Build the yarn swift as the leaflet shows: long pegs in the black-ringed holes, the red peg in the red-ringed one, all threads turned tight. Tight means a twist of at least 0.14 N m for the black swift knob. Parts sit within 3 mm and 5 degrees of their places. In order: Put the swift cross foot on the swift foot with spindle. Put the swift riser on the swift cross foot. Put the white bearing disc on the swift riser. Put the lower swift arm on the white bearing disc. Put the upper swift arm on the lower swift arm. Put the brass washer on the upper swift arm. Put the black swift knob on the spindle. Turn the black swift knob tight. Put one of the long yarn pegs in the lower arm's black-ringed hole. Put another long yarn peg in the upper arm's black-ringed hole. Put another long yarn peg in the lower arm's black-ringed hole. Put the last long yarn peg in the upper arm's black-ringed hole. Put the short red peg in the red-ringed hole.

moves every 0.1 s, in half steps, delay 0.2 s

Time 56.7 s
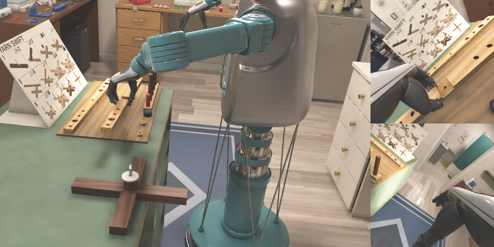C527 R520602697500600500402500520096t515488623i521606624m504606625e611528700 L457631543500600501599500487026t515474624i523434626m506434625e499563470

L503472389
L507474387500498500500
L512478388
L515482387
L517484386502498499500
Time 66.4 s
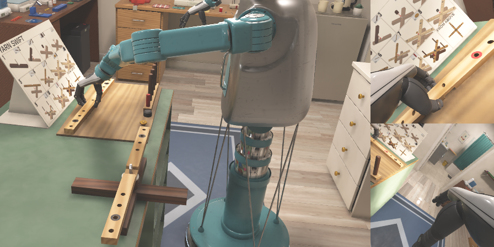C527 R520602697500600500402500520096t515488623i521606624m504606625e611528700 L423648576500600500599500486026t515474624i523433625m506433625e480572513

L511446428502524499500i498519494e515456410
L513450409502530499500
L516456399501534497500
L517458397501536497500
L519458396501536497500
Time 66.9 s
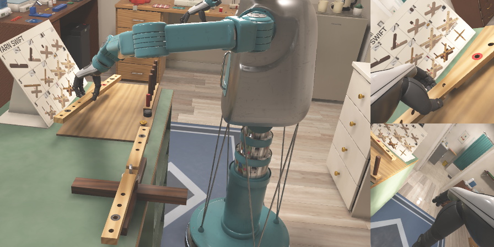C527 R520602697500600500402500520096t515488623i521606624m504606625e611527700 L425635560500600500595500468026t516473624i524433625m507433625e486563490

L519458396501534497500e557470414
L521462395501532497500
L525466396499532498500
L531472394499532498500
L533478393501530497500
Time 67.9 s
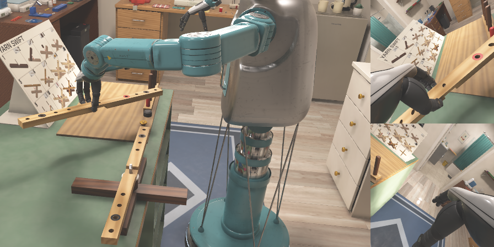C527 R520602697500600500402500520096t515488623i521606624m504606625e611527700 L440620506502600501562499421026t515473624i524433625m507433625e517560455

L542498413499538498500
L543498411501538497500
L545500410501540497500
L548502407501540497500
L552504406499540496500
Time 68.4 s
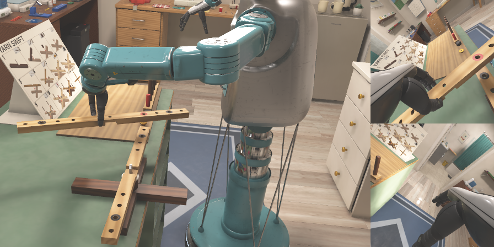C527 R520602697500600500402500520096t515488623i521606624m504606625e611527700 L451619483503600500532499405026t515473624i524433625m507433625e524561452

L552506408499538496500
L550506413499536498500
L542506426501530497500
L532504446499520496500
L519504468499512496500
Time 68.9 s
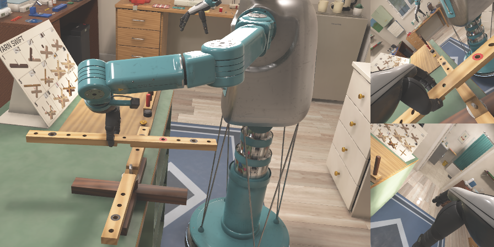C527 R520602697500600500402500520096t515488623i521606624m504606625e611527700 L465620459503600500498500400026t515473624i524433625m507433625e525562452

L508502487
L501500497
hold
hold
L499514498497498499500
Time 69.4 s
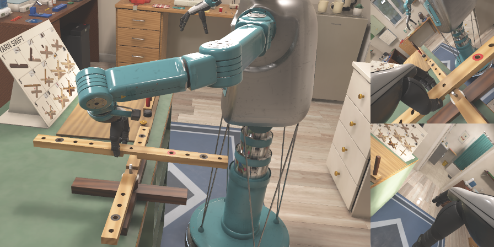C527 R520602697500600500402500520096t515488623i521606624m504606625e611527700 L468621454505600500491500400026t515474624i524433625m507433625e525562452

L499530498
L499534498499498498500
L499528498499498498500
L499524498
L500522500
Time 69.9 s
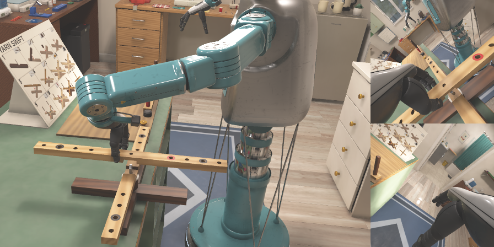C527 R520602697500600500402500520096t515488623i521606624m504606625e611527700 L468626453506600499492499400026t515474624i524433625m507433625e523563453

L500520500
L500516500
L500510500
hold
hold
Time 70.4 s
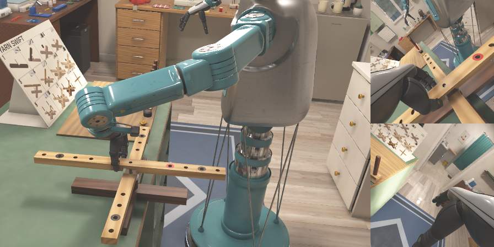C527 R520602697500600500402500520096t515488623i521606624m504606625e611527700 L468632453506600498492499400026t515474624i524433625m507433625e522565453

hold
L502504499
L500508500
L500506500
hold
hold
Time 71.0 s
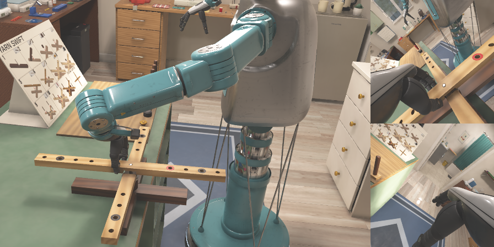C527 R520602697500600500402500520096t515488623i521606624m504606625e611527700 L468633453506600498492499400026t515474624i524433625m507433625e521565454

L503502501
L503504501503500501500
L500508500
L500510500
L500510500
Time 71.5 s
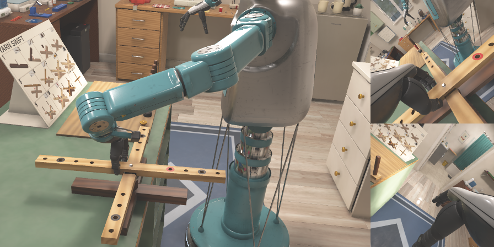C527 R520602697500600500402500520096t515488623i521606624m504606625e611527700 L468634453505600499492500400026t515474624i524433625m507433625e521565454

L500508500
L500506500
L501506502
hold
L500500500
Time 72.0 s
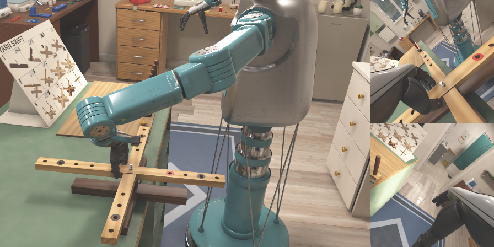C527 R520602697500600500402500520096t515488623i521606624m504606625e611527700 L468637453505600499493500400026t515474624i524433625m507433625e521566454

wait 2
Lt504471490i498515495m499514495
Lt501490498i499505499m500505499
L501498502t500501500i500499500m500499500
L501492502t500501500i500499500m500499500
L500478500t500501500i500498500m500498500
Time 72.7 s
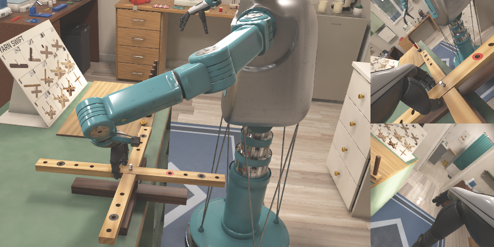C527 R520602697500600500402500520096t515488623i521606624m504606625e611527700 L468637453505600499492500400027t516475624i523432625m507433625e521566454

L501462504t500501500i500498500m500498500
L505450526500494500500t500506500i500494500m500495500
L506444555501486502500t500510500i500489500m500490500
L509454580501480502500t500510500m500491500
L510468596501476502500t500506500i500495500
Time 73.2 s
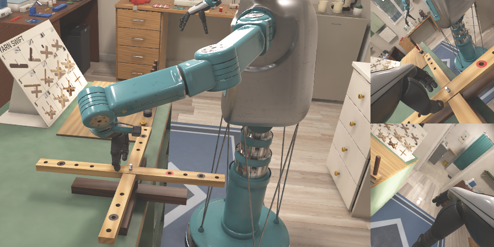C527 R520602697500600500402500520096t515488623i521606624m504606625e611527700 L469628457505600499495499400037t515479624i524427625m507428626e528563451

L509476605501474502500
L509480605503476501500
L512488606503478501500
L512498606502478499500
L512508606503478501500
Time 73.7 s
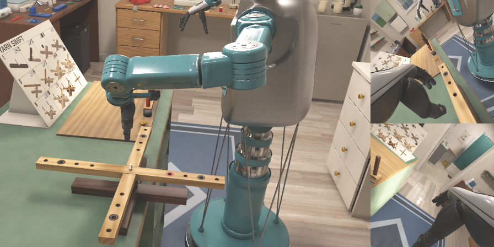C527 R520602697500600500402500520096t515488623i521606624m504606625e611527700 L471621482503600500516499401052t515487625i524420626m507420626e538560447

L512516606501480502500
L512524606501478502500
L509528605501474502500
L510532602501470502500
L512536602501470502500
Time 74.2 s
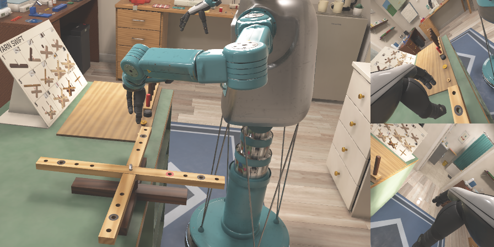C527 R520602697500600500402500520096t515488623i521606624m504606625e611527700 L473624510502600500536499407052t515487625i524420626m507420626e535561448

L512540600501472502500e436518524
L509542599501474502500e425516533
L507538593501476504500e423526542
L508536584503480501500e430534543
L507530563503484501500e447532537
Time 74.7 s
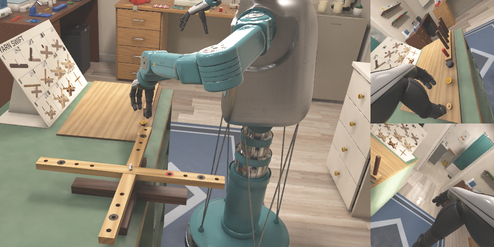C527 R520602697500600500402500520096t515488623i521606624m504606625e611527700 L476634536501600500558499419052t515487625i524420626m507420626e518566456

L503520539501490502500
L502510518
L502504506500498500500
hold
L500500500
